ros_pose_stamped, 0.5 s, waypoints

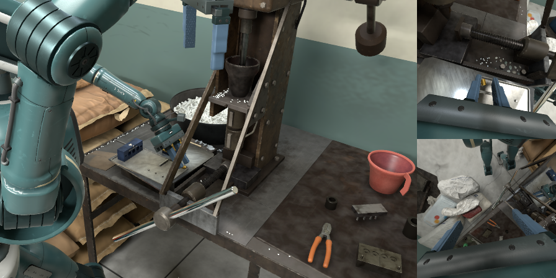R 358 -213 596, 0 0 -100, 0 100 0, 110. L 499 214 74, 36 -53 -76, -83 -56 0, 24. Base. Camera 87 -818 800, 38 78 -49, 91 -41 6
right_pose: {position: {x: 0.3582, y: -0.2129, z: 0.5961}, orientation: {x: 0.000, y: 1.000, z: 0.000, w: 0.001}}
right_gripper: {position: 0.1100}
left_pose: {position: {x: 0.4991, y: 0.2143, z: 0.0744}, orientation: {x: 0.831, y: -0.438, z: 0.303, w: 0.162}}
left_gripper: {position: 0.0240}
base: {forward: 0.0000, left: 0.0000, turn_left: 0.000}

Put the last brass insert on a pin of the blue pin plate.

right_pose: {position: {x: 0.3580, y: -0.2130, z: 0.5963}, orientation: {x: 0.000, y: 1.000, z: 0.000, w: 0.000}}
left_pose: {position: {x: 0.4993, y: 0.2138, z: 0.0669}, orientation: {x: 0.831, y: -0.438, z: 0.303, w: 0.162}}
